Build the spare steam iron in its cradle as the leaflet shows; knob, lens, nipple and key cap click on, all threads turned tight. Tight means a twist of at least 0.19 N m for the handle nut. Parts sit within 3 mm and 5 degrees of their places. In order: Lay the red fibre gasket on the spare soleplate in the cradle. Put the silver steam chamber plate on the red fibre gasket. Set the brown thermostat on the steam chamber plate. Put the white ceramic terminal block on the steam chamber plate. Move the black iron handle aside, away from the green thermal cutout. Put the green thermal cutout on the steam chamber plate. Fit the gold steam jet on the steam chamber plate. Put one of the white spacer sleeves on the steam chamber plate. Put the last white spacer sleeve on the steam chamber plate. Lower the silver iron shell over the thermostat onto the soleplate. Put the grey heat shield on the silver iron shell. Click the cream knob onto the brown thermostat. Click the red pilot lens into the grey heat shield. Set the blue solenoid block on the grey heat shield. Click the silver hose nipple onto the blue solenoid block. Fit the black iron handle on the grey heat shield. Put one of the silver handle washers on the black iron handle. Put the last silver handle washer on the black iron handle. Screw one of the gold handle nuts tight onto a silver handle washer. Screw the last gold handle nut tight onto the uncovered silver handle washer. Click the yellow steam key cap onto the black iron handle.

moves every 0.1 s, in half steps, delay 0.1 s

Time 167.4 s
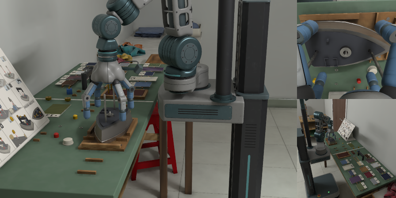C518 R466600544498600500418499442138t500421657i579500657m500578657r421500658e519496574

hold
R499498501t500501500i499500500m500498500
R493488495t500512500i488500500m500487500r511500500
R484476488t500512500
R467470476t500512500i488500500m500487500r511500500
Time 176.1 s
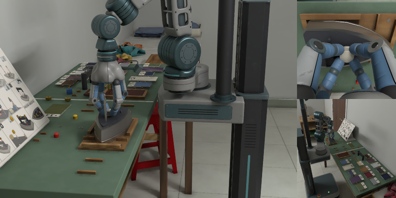C518 R466601544499600499420499440021t500481656i520500657m500521657r480500657e518496575

hold
R500500500
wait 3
Rt500513494i481500490m500481490r520500490
Rt500503499i495500498m500495498r505500498
Rt500498500i502500500m500501500r498500500
Rt500496500i504500500m500503500r497500500
Rt500496500i504500500m500504500r496500500
hold
Rm500501500
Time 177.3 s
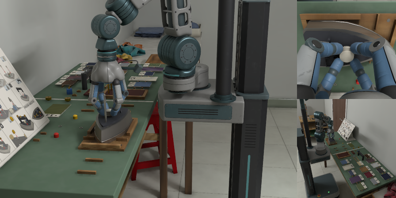C518 R466601544500600500420499440030t500476657i525500657m500525657r476500657e518496575

Rt500499500i501500500m500501500r498500500
R500496500t500498500i501500500
R500484500m500501500
R501466501i501500500r499500500
R500446503
R493436504500502500500
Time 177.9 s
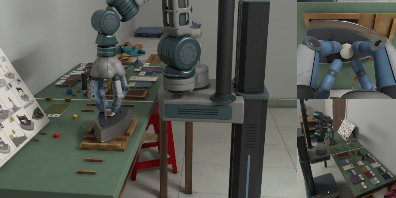C518 R466596544499600499420499440034t500474657i526500657m500526657r474500657e520496576

R478442509501508499500
R463456512501514499500
R441478515501520499500
R423500510500526500500
R407522498500532500500
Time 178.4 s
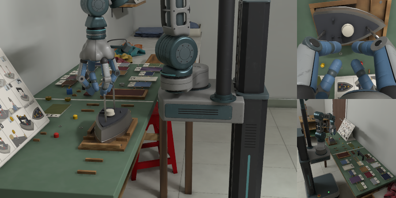C518 R456584547500600500413500450034t500474657i527500657m500526657r473500658e519495578

R399540486500536500500
R396556478500538500500
R404564474499538501500
R421564475499534501500
R439558477500528503500
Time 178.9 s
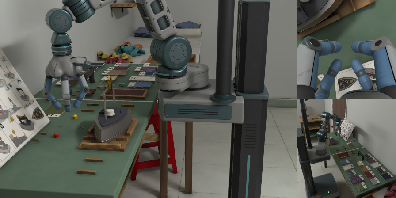C518 R430597543501600501402501481034t500474657i527500657m500527657r473500658e492501570

R460546485500520503500
R478530490499512501500
R490514495
hold
hold
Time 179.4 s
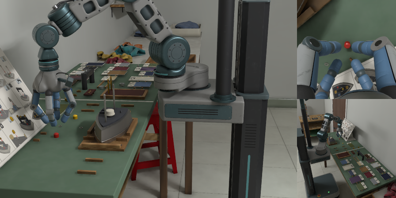C518 R423606539501600501400501494034t500474657i527500657m500527657r473500658e480508566

hold
R501512501500500503500t500504500i495500500m500496500r505500500
R500524500
R500534500t500504500m500496500
R500540500499500501500t500503499i495500498m500495498r506500498
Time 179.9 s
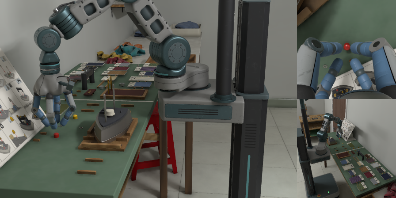C518 R423609539500600500400500494028t500477657i523500657m500523657r477500658e480508565

R500536500t500509496i485500493m500484493r516500493
R500526500t500503499i495500498m500495498r506500498
R500518500t500506497i490500495m500490495r510500495
R500514500t500495503i508500504m500508504r491500504
R500508500
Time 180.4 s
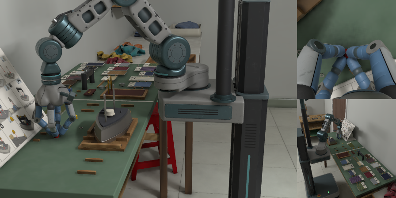C518 R422617539499600500400499494010t500484654i513500653m500513653r488500653e477510564

Rt500495503i510500505m500510505r489500505
Ri507500503
Ri502500501m500502501r498500501
Rt500504500i495500500m500495500r504500500
Rr505500500
Rt500505500i494500500m500494500r505500500
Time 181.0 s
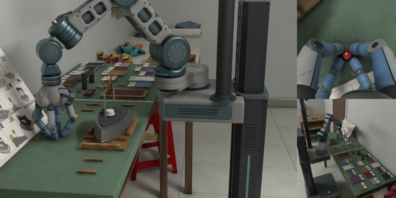C518 R422618539499600500400499494023t500480657i521500658m500521658r479500658e477511564

Rt500505500i495500500m500494500r505500500
Rt500505500i495500500m500494500r505500500
Rt500502499i497500498m500496498r503500498
Rt500505497i491500495m500490495r509500495
Rt500509494i485500491m500484490r515500491
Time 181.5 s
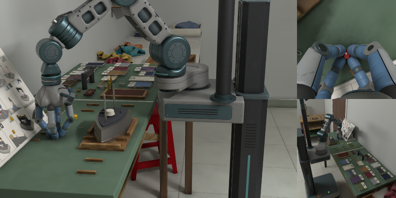C518 R422617539499600500400499494013t500485658i516500658m500516659r484500658e477511564

R500500500t500511494i483500491m500483490r517500491
R500490500r516500491
R500474500t500509495e514494501
R503454500e524488503
R510438502
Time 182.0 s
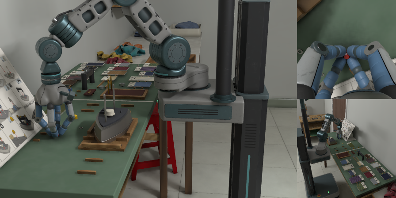C518 R422615539499600500400499494010t500485657i515500657m500515657r485500657e478510564

R528424504500504500500
R549414507501508499500
R573412507501508499500
R589420509501510499500
R601432511501512499500
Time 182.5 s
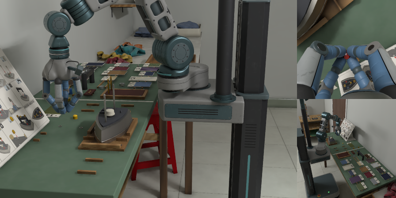C518 R435593541499600500400498499010t500485656i515500657m500515657r485500657e499499570

R607442514500512497500
R612454517500512497500
R611470524500512497500
R599490529503510497500
R580512533503508497500
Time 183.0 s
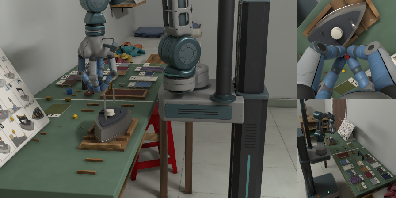C518 R460581545499600499400499509010t500485656i515500657m500515657r485500657e523495577

R556536530500508497500e551504508
R537552526
R519562515501502499500
R505564506
R501554501
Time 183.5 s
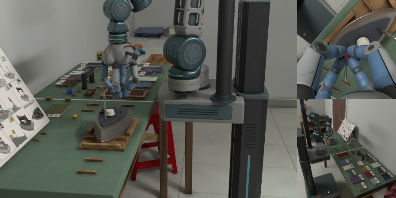C518 R474593551500600500401500514010t500485656i515500657m500515657r485500657e532496579

R501536501
R501516501
R500504500
hold
hold
hold
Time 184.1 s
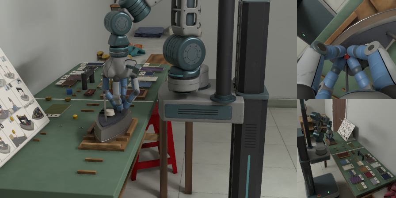C518 R474599551500600500401500514010t500485656i515500657m500515657r485500657e530496578

R500500500
R499502499
R499504499
R500504500
R501504501
R499504501
R497506503e496500490
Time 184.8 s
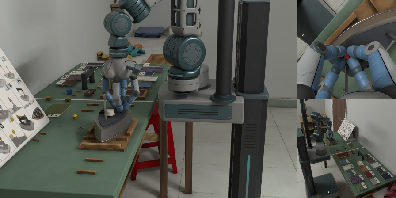C518 R474600551500600500401500514010t500485656i515500657m500515657r485500657e529496577

Re499500487
R501504501
R500504500
R499506501
R500506500
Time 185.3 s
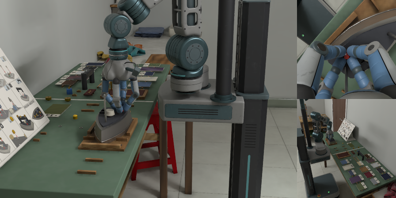C518 R474601552500600500401500514010t500485656i515500657m500515657r485500657e529495576

hold
hold
hold
Rt500504498i492500496m500492496r508500496
Rt500499500i499500500m500499500r499500500
Rt500498500i502500500m500502500r498500500
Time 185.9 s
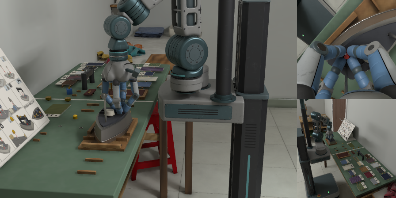C518 R474602552500600500401500514011t500485657i515500657m500515657r485500657e528495576

Rt500496500i504500500m500504500r496500500
Rt500496499i504500499m500504499r496500499
Rt500497500r497500500
Ri503500500m500503500r497500500
Rt500499501
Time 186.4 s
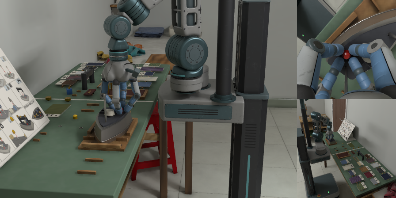C518 R474602552500600500401500514021t500480657i520500657m500520657r480500657e528495576

R500498500t500499501
R500494500m500501500
R500490500t500499500i501500500
R500490500
R500492500
hold
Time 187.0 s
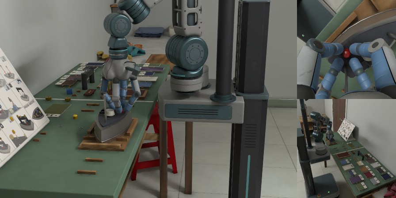C518 R474600551500600500401500514024t500478657i522500657m500522657r479500657e529495576

hold
hold
Rt500504500i496500500m500496500r504500500
hold
Rt500504500i496500500m500496500
Rt500505500i496500500m500495500r504500500
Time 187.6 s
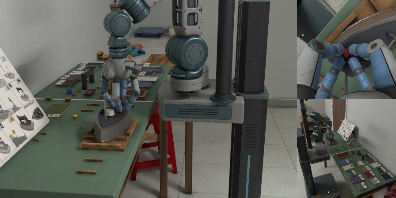C518 R474600551500600500401500514018t500482657i519500657m500519657r482500657e529495576

Ri496500500r504500500
Rt500503500i496500500m500496500r504500500
Rt500504498i493500497m500493497r506500497
Rt500501500i498500500m500499500r501500500
R500502500t500505498i493500497m500493497r507500497
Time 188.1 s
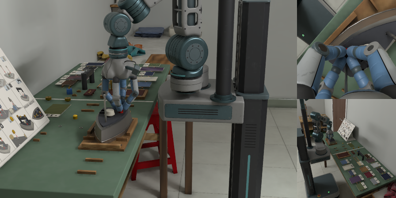C518 R474600551500600500401500514006t500487656i512500656m500512656r487500656e529495576

R500506500t500509495i486500492m500486492r514500492
R500510500t500499501i501500501m500501501r498500501
R500512500r498500502
R501514501t500499500i499500500m500499500r501500500
R501518501t500503498i494500497m500494497r506500497
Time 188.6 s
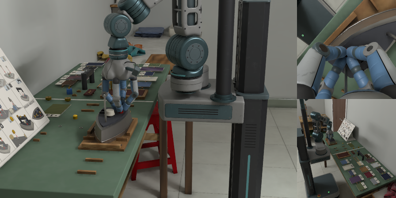C518 R474601551499600500401499514005t500488657i512500657m500512657r488500656e529495576

R500520500
R500524500r505500498e488502487
R500526500e487502485
R500500500e498500504
hold
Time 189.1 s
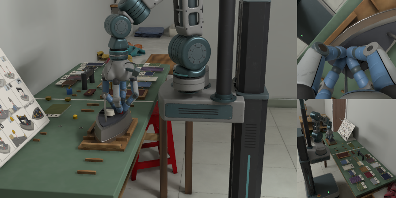C518 R474601551499600500401499514004t500488656i512500656m500511656r488500656e528495575

hold
hold
hold
hold
R503486500t500502500i497500499m500497499r503500499
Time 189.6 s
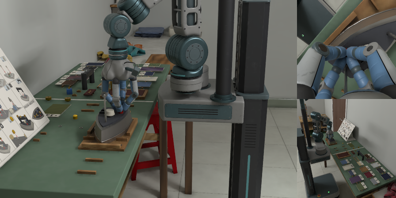C518 R474601552500600500401500514005t500488656i512500656m500511656r488500656e528495576

R501464501t500501500i499500500m500499500r501500500
R500436500t500492500i508500500m500509500r492500500
R499418501t500488501i512500501m500513501r488500501
R494416508501502499500t500489501i512500501r488500501
R488424519501506499500t500493501
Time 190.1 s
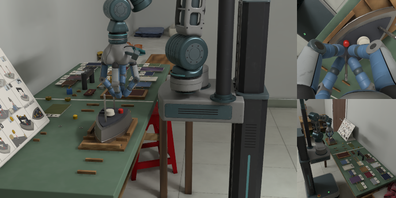C518 R474587552499600500401499514022t500479657i520500657m500520657r480500657e535496579

R475440538500510497500m500503500
R463454560500514497500
R449472581501520499500m500501500
R441488596500524500500
R436502603500528500500
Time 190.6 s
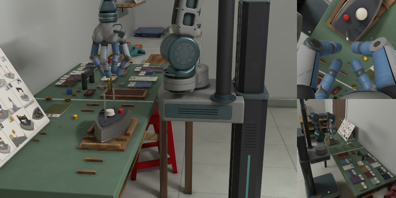C518 R465574566500600500404500527031t500475657i525500658m500525657r475500658e535496580

R436512606501530499500
R436522606503532500500
R438530604501534501500
R439534603501536501500
R441538602501536501500
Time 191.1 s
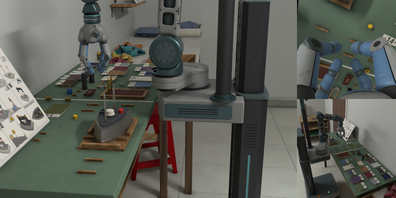C518 R448579595501600500416501554031t500475657i525500658m500525657r475500658e518496582

R441542599501536501500
R441544599501538501500
R442544600501538501500
R441542602501536501500
R439540600501534501500
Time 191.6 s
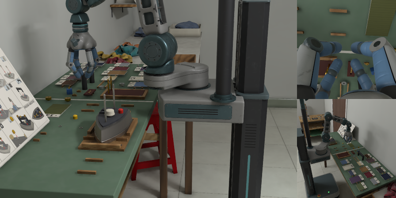C518 R432590621501600500439501579031t500475657i525500658m500525657r475500658e495496594

R439540600501532501500e419528562
R439538600501532501500
R442536597501530501500
R447532588501526501500
R455528573501522501500
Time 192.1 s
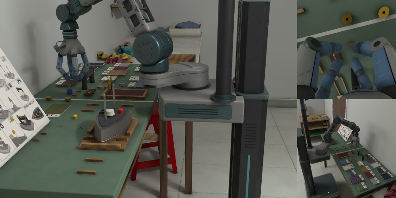C518 R417600648502600500464501593031t500475657i525500658m500525657r475500658e474504612

R466522549501516501500
R479516530501510501500
R489508515
hold
hold
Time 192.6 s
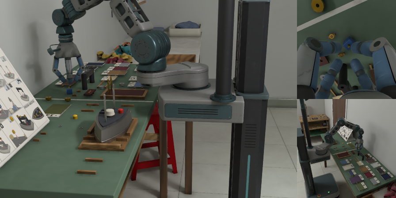C518 R411604659501600500474501597031t500475657i525500658m500525657r475500658e465509622

hold
hold
R496510498500500503500
R490522498
R492534500500498503500
R496538498
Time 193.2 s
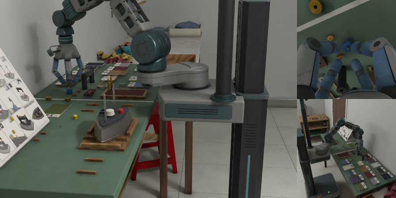C518 R410607658500600500474500597031t500475657i525500658m500525657r475500658e464510623

R500534500
R500526500
R500520500
R500514500
R500508500
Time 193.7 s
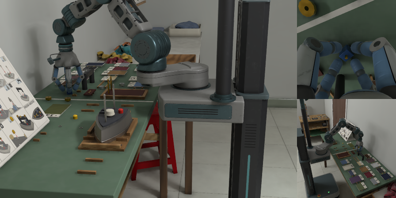C518 R409615658499600500473500596031t500475657i525500658m500525657r475500658e462513624

hold
hold
R500500500
Rt500505500i495500500m500495500r505500500
hold
Rt500505500i495500500m500495500r505500500
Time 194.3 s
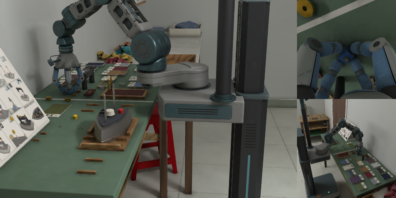C518 R409616658499600500473500596027t500477658i523500658m500523657r477500658e461513624

Rt500505500i495500500m500495500r505500500
Rt500505500i494500500m500495500r503500500
Rt500505500i499500500m500495500r500500499
Rt500502499i495500498m500496499r505500498
Rt500506496i488500494m500490494r513500494
Rt500510494i481500490m500483490r520500491
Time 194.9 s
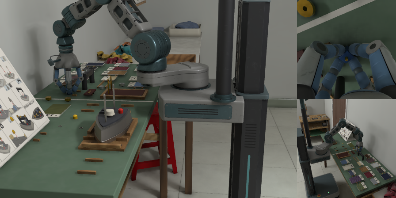C518 R409616658499600500473500596017t500483658i519500658m500518658r480500658e461513624

Rt500512494i480500489m500482490r520500490
R500498500t500511494
R500488500
R500474500
R500458497
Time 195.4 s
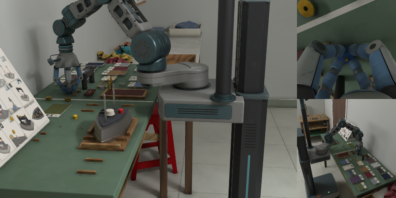C518 R409614658499600500473500596015t500484657i518500658m500517657r481500658e462513624

R505446490500498500500
R514442468500492500500
R527444443501486499500
R538450417500480497500
R548456398499474499500
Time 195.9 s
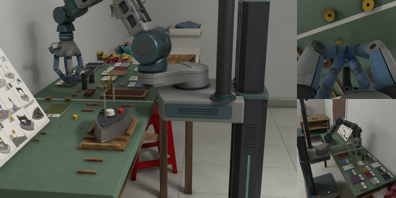C518 R413600649499600501466499594015t500484657i518500658m500517657r481500658e469506617

R550462388499470499500
R550466385500466497500
R547468385500464497500
R547468385499462499500
R546466383499460499500e568490438
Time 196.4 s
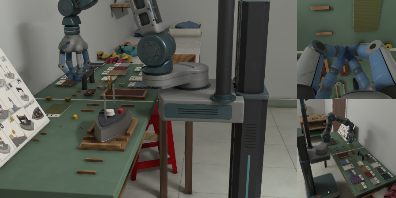C518 R426591619499600500440499580015t500484657i518500658m500517657r481500658e487498598

R544466385499460499500
R547466385500460497500
R550468388500460497500
R553470388499460499500
R558472388499460499500
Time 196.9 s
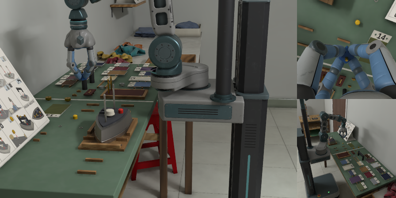C518 R439582589500600501415500552014t500484657i518500658m500517657r481500658e506496584

R562478390499462499500
R562484393500466500500
R562500401499470499500
R555516415499474499500
R540536437499480499500
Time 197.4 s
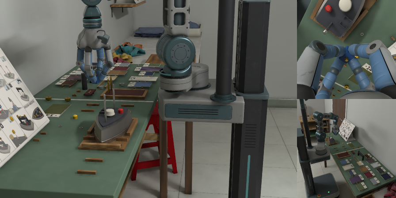C518 R455579561500600501403500523014t500484657i518500658m500517657r481500658e521495579

R529554458499486499500
R514566479t500510495m500482490
R505570493
R500558500
R501538501
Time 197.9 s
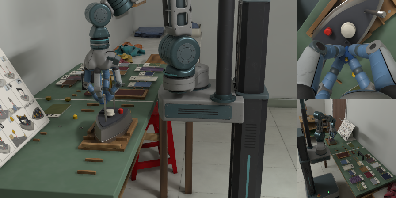C518 R460596553501600500401501514014t500484657i518500658m500517657r481500658e518496576

R501518501
hold
hold
R499498501
hold
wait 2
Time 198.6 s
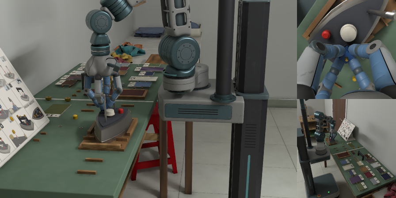C518 R460598553501600500401501515014t500484657i518500658m500517657r481500658e517496576

R500500503501500501500
R500502503
R501504501
R500504500
R499504501
R497504503
